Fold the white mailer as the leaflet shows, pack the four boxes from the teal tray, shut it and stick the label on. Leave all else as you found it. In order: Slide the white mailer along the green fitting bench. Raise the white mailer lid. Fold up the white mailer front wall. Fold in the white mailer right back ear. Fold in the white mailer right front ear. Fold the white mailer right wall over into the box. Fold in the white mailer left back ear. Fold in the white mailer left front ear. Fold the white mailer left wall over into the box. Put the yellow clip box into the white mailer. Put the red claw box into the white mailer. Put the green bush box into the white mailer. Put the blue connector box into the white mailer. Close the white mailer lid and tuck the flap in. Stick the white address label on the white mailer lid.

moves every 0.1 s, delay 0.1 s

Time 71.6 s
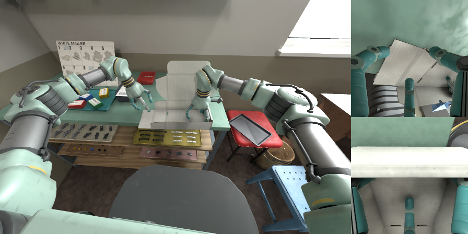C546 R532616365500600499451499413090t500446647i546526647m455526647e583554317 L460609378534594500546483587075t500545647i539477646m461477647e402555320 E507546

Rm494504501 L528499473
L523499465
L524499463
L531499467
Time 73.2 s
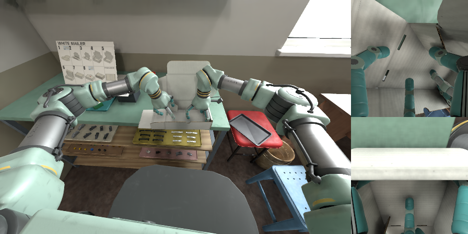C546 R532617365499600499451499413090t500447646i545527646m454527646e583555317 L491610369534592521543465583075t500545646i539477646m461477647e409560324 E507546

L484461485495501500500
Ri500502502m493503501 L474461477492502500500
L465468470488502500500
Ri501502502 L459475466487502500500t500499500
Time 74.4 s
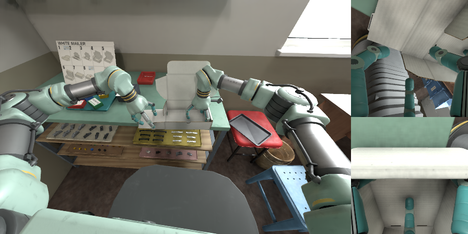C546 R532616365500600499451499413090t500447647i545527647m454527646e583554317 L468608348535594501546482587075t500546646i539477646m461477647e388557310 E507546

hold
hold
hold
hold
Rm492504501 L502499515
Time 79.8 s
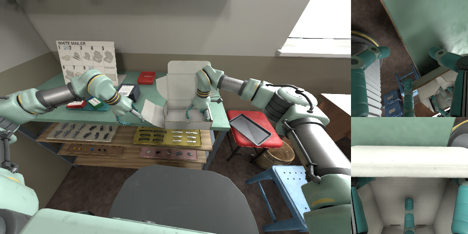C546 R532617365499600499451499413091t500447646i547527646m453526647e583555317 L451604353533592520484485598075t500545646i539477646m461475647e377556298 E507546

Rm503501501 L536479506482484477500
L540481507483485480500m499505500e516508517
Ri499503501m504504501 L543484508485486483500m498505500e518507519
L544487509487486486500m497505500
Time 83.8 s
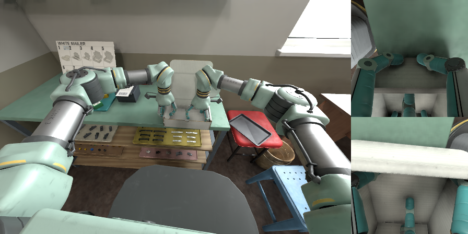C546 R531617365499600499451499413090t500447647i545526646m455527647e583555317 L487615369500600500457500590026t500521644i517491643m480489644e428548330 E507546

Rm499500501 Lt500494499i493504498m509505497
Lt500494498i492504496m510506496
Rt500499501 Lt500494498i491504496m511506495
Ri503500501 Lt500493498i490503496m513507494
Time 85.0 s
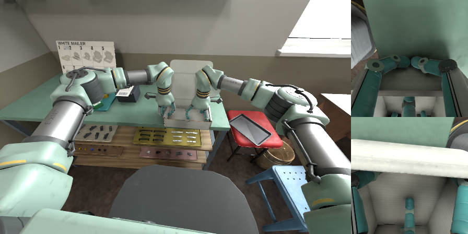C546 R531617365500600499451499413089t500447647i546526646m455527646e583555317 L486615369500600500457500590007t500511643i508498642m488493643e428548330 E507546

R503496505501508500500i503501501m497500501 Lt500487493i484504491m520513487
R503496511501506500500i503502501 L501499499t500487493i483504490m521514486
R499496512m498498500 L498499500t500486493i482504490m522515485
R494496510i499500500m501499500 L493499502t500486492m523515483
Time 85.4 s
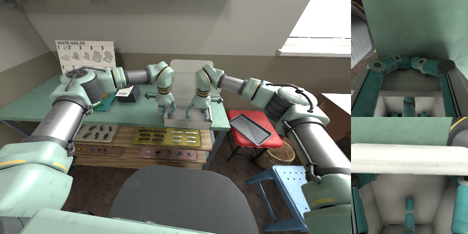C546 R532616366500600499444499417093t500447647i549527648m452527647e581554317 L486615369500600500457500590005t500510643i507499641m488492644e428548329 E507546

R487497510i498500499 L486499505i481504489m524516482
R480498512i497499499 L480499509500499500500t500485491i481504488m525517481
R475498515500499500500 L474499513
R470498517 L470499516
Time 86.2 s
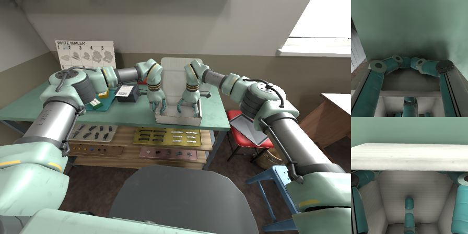C546 R517616377500600499445499417091t500447647i546526647m453527647e558553320 L472615377500600500455501589004t500508643i506499642m487492644e421548327 E507546

R478499512 L478499511t499487491i480501488m526518480
R485499508 L484499508500499500500t499487492
R492498504 L491499504t499487492i480500488m526518479
hold
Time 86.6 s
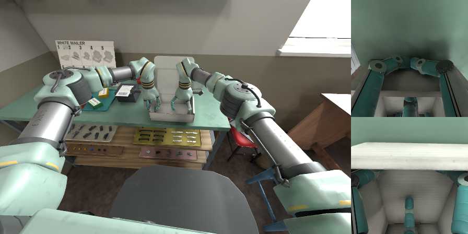C546 R510616381500600500446500416091t500447647i546526647m453527647e545553320 L465615380500600500454500589003t500508642i506499642m487492644e419547327 E507546

Lt499487492m527519478
R500499497
hold
Lt499487492i480499489m528519477
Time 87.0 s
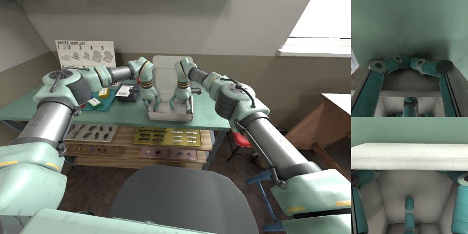C546 R509615382500600500446500416091t500447647i546526647m453527647e544553319 L464615381500600500454500589003t500508642i506499642m487493644e419548327 E507546

hold
Lt499486491i479500488m530520475
Lt499483489i476502484m533522470
Lt499483489
R502498496 Lt499488492i481497489m529520475
R503498495 Lt499488493i481497490m528520476
Lt499488493m529520475
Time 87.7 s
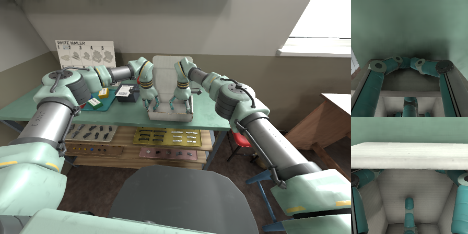C546 R509615381500600500446500416091t500447647i546526647m453527647e544553320 L464615381500600500454500589003t500508642i506499642m487493644e419547327 E507546

Lt499487491i479498488m531521472
Lt499488492i481496490m529520474
Lt499488492
Lt499489493i481495491
R500491495t500502500i496498500m503499500 Lt499489493m530521473
R498476489t500513499i482490498m517491498 L500501499
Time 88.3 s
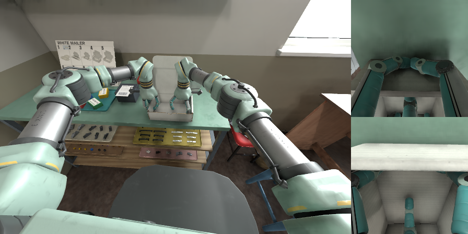C546 R510615381500600500446500416091t500447647i546526647m453527647e546553320 L464615381500600500454500589003t500508642i506499642m487493644e419547327 E507546

R497460486t500504500i496498500m504498500 L500502499t499487492i479496489m532522470
R499449488i498499500m502499500 L500503499t499484490i476498486m534523466
R508449492t500511498i488493497m512493497 L500504499t499482487i473500482m537524461
R522457494t500503500i498499500m503498500 L500506499t499480486i471501481m536524462
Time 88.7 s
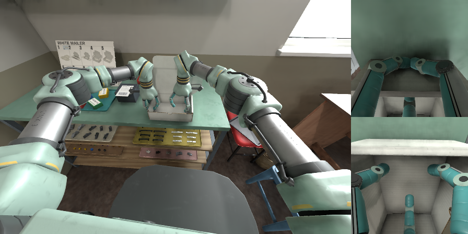C546 R509603378500600501446500416076t500452647i539522647m460523647e550544320 L464615381500600500454500589003t500508642i506499642m487493644e418548327 E507546

R537470495499501500500t500510500i496498500m504497500 Lt499481486m534523466
R548484494i500500501m501499501 L501506499t499481487m534523467
R546498495m503498500e541504497
R531514496500501500500t500505499i494496499m507496499 Lt499482487i472500481
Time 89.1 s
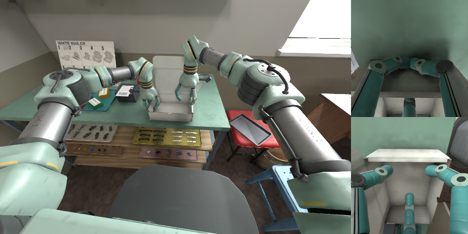C546 R520594377500600500445500416059t500463647i533519646m467519647e563539320 L464615381500600500454500589003t500508642i506499641m487493644e419548327 E507546

R514527497t500513496i483490494m517490494 Lt499482487
R503534499t500502500i498499500m503499500 Lt499482488i471499482
R499536499t500510497i488494496m512493496 Lt499482488m534523466
R498536499t500497502i505503503m495503503 Lt499482488
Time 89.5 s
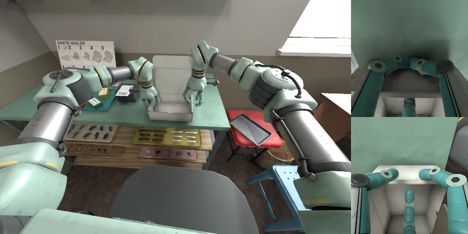C546 R525602377500600500445500417039t500471645i523513644m477513644e567546320 L464615381500600500454500589003t500507642i506499641m487493643e419548327 E507546

R498531499t500506499i493496499m507496498 Lt499482488i472498482
R498520499t500496502i506503503m494504503 Lt499482488
Rm495503502 Lt499482488
Lt499483488
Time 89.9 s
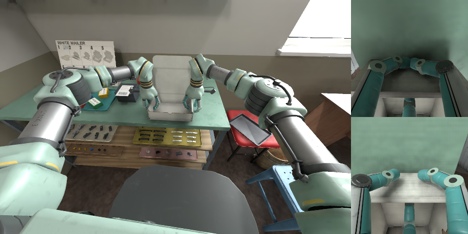C546 R524611377500600500445500417036t500472645i522513645m478513645e567551320 L464615381500600500454500589003t500507642i506499641m487493643e419548327 E507546

Rt500506501i494497501m506497501 Lt499483488
Rt500511500i490495500m510494500 Lt498483488i472498483
Rt500511500i490494500m511494500 Lt498483488
Ri495497500m505497500 Lt498483488
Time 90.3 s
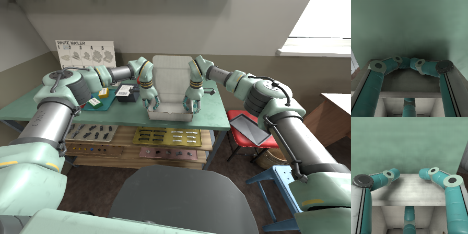C546 R524612377500600500445500417029t500478647i519511647m481511647e567551320 L464615381500600500454500589003t500508642i506499641m487493643e419548327 E507546

Rt500508497i490494495m511494495 Lt498483488
Rt500517491i478487485m524486484 Lt498483488m534523465
Rt500526483i467481472m535480470 Lt498483488
Rt500524483i470483473m537479467 Lt498483488
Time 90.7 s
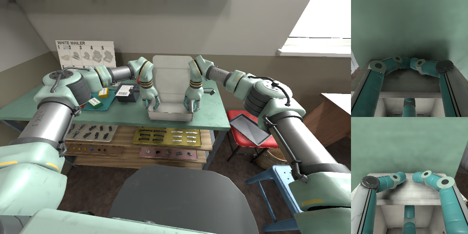C546 R524612377500600500445500417007t500489642i508502641m487508645e567551320 L464615381500600500454500589003t500508642i506499641m487493643e419548327 E507546

Rt500519488i477490482m532481473 Lt498483488
R502499499t500521486i474489478m535480469 Lt498483488
Lt498483488
Lt498483489i473498484
Lt498483489
Lt498483489
Lt498483489
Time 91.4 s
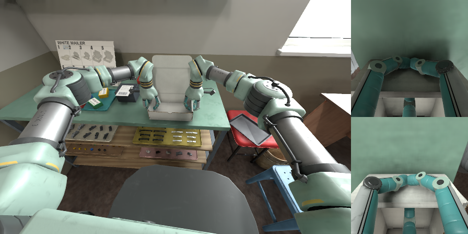C546 R524612377500600500444500417004t500491642i506499640m488507644e567551320 L464615381500600500454500589003t500508642i506499641m487493643e419548327 E507546

Lt498483489
L500506498t498483489
R502500499 L500508498t498483489
R502502499 L500512498t498483488
R502503499 L500515498t498483489
R502504499 L500517498t500479485i473514475m534519472
L500518498
R501502500 L500517498
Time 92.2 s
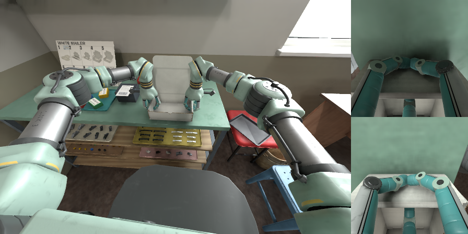C546 R524613377500600500444500417003t500491642i505499639m488507644e567552321 L464615382501600501454499589002t500507642i506499641m488493643e419548328 E507546

R501504500t500522485 L499511498
R501507500 L499505498
R501510500 L500503498
R501513499
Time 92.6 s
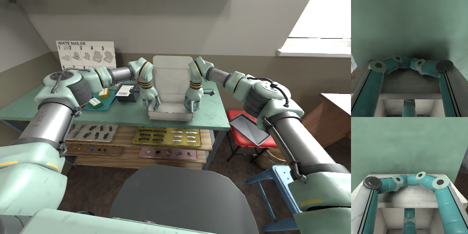C546 R524613378500600500444500417003t500491642i506499639m488508644e566552321 L464615382501600501454500589002t500507642i506499641m488492643e419548328 E507546

R502515499
R502518499
hold
hold
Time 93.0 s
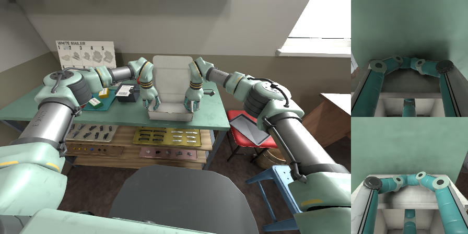C546 R524613378499600501444501417003t500492641i506499639m488508643e567553321 L464615382501600501454499589003t500508642i506500641m488493643e419548328 E507546

hold
R502508498t500512493i484493489m521487486 L499501499t500488492i484508488m521512487
R503499498t500501499i498499499m503498499 L498498499t500499499i498501499m503501499
R503498498t500499500i501501500m499500500 Lt500501500i501499500m499500500
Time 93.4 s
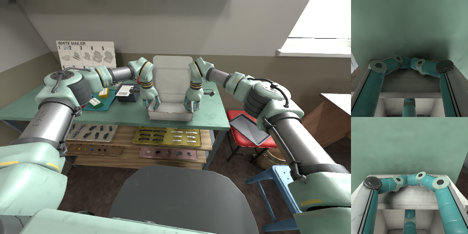C546 R524613378499600501444500417004t500491642i506500640m488509644e567552321 L464615382501600500454500589004t500509642i506500641m487492644e419548328 E507546

R503496498t500498500i502501500m499501500 L498496499t500502500i502499500m499499500
R501485498t500497500i503501500m499501500 L501483498t500503500i503499500m498499500
R498470499t500492501i509505502m495503500 L504468498500501501500t500508501i509495501m495497500
R496459499t500480503i519513505m484508501 L507456498t500519503i518488504m484491501
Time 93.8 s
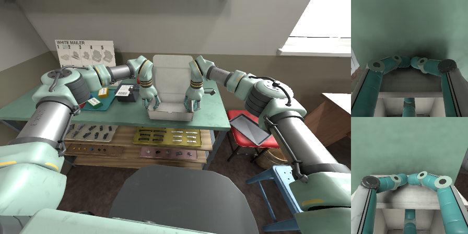C546 R525610377500600500444500417012t500486642i509502640m484511645e567549319 L464611381500600500454500589013t500513643i510497642m483490645e419545326 E507546

R494456499t500475504i524517506m477511501 L510453498500502500500t500527503i524484504m476487501
R487460500t500479503i520515504m483508501 L517456498t500522503i520486504m483491502
R480468500t500488502i513509502m491504501 L523463498t500513501i513491502m492496501
R482488500t500494501i507505501 L520478498t500506501i507495501
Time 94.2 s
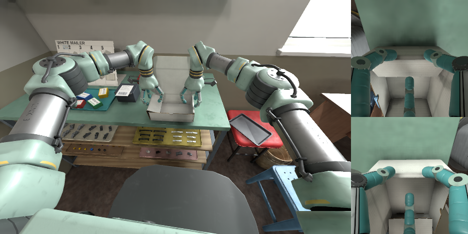C546 R521597377500600500445500417062t500461646i532518646m465520646e562541320 L468597381500600500455500589063t500539646i533482646m463479646e422537327 E507546

R490507499 L513493498
R497517499 L505504498
R500518499 L502508499
R500516498 L501508499
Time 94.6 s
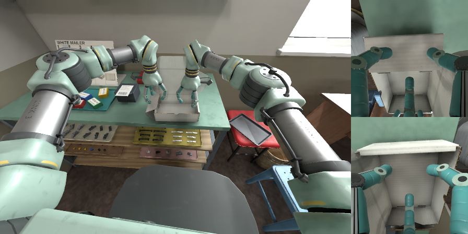C546 R518600377500600500445500417067t500459647i536520646m464521647e559543320 L471596381500600500455500590067t500541647i536480647m464479646e425536327 E507546

R501515498 L501506499
R501510498 L501505498
R501504498 L501505498
R501493498 L501508498
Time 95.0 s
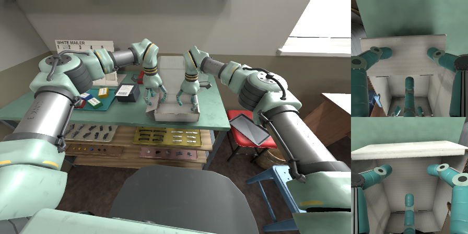C546 R518604377500600500445500417067t500459647i536520646m464521647e560545320 L471599381500600500456500590067t500542647i536480647m464479646e425537328 E507546

R501485498 L500511498
R501484498 L500513499
L500515498
L501515499
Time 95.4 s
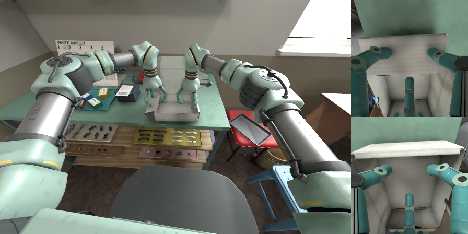C546 R518600378500600500445500417067t500459647i536520646m464521647e560543321 L471600382500600501455499589068t500542646i537480646m464479646e424539329 E507546

Li499499501
Lt500499500i499498501
hold
Lt500499500i498498501m502501500
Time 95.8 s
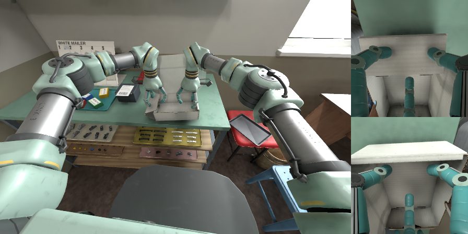C546 R518600378500600500445500417067t500459647i536520646m464521647e559543321 L471601382499600501454499589068t500542646i537480645m464479646e425539329 E507546

Lt500494500i491503500m508505499
Lt500488498i484507497m515509496
Lt500484497i480510496m518510495
Lt500487498i483509497m509505497
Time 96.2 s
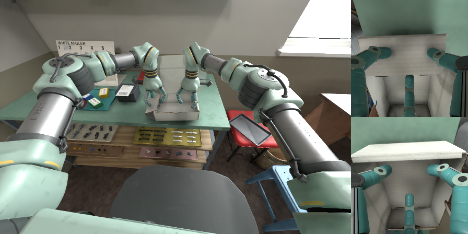C546 R518600378500600500445500417067t500459647i536520646m464521647e559543321 L471601382499600501455498589056t500540645i535481645m475486644e425539329 E507546

Lt500491499i488506499m502501500
R501500501 Lt500494500i495500501m500500501
R501500502 Lt500495501i498499502m499500501
Lt500496501i499498502m498499501
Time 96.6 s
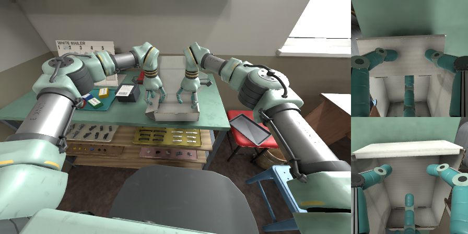C546 R518600379500600500445500417067t500459647i536520646m464521647e559543321 L471601383499600502455498589050t500537645i529486644m474485645e425539329 E507546

Lt500497501i500497503m498499501
Lt500501500i504495502m494497501
Lt500502501m493496501
Li505494502
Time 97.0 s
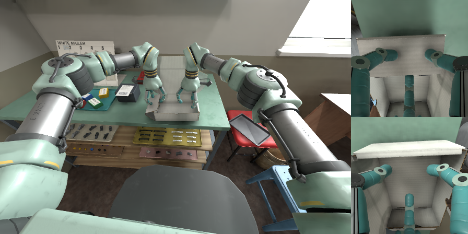C546 R518600379500600500445500417067t500459647i536520646m464521647e558543321 L471601382499600502455498589054t500538645i529486644m470482646e425539329 E507546

R501497499 L503511496t500502501m496498500
R501491499 L503504496i506494503
R503484500500499500500 L502496497t500503501
R508482500500498500500 L501485497
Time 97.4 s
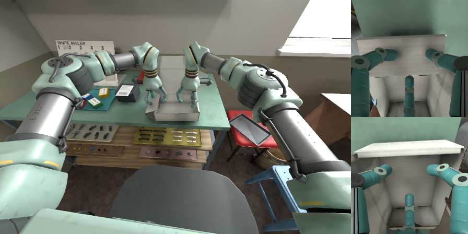C546 R518598379500600500445500417067t500459647i536520646m464521647e558542320 L471600382499600501455499589059t500539646i531485645m466480646e425539328 E507546

R514484499500496500500 L497476497
R519487498500495500500 L490469496
R521491497500495500500 L484468495t500501500i502498500m498499500
R515495498 L479471494
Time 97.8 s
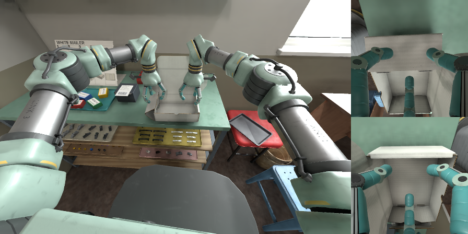C546 R523594378500600500449500414067t500459647i536520646m464521647e562539319 L469593381500600500455500590064t500541646i535480646m466480646e423534326 E507546

L478476495
R503499499 L484484496
hold
hold
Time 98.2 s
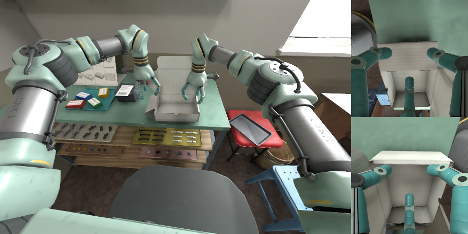C546 R525594379500600500450500413067t500459647i536520646m464521647e564538319 L463587380500600500455500590067t500541646i536479646m464479646e419530324 E507546

hold
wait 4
R501498497 L500499498
hold
R501498497
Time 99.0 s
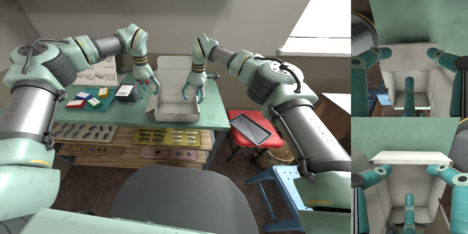C546 R525594378500600500450500413067t500459647i536520646m464521647e564538319 L463587379500600500455500590067t500541646i536479646m464479646e418530324 E507546

hold
hold
R502504497
R503510496500501501500
R503514496 L501498498
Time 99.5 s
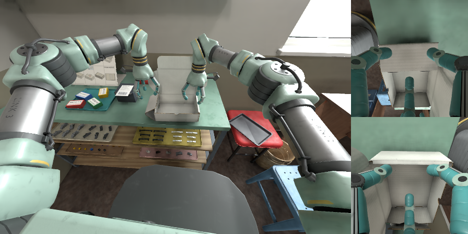C546 R525595378500600500450500413067t500459647i536520646m464521647e565539319 L463587379500600500455500590067t500541646i536479646m464479646e418530324 E507546

R503516496
R502516497500501500500
R501515498
R500516498
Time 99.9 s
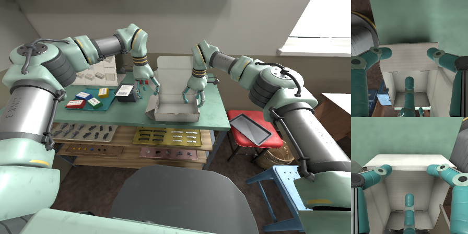C546 R526599378500600500449500414067t500459647i536520646m464521647e566542319 L463587379500600500455500590067t500541646i536479646m464479646e418530324 E507546

R500519498
R501520498
Ri501501502
R501519499i501501503
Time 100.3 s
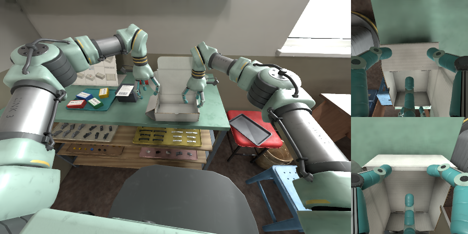C546 R526599379501600501449502414067t500458646i536520645m464521647e566542321 L463587380500600500456500590067t500541646i536479646m464479646e419530326 E507546

hold
hold
Ri501501504
hold
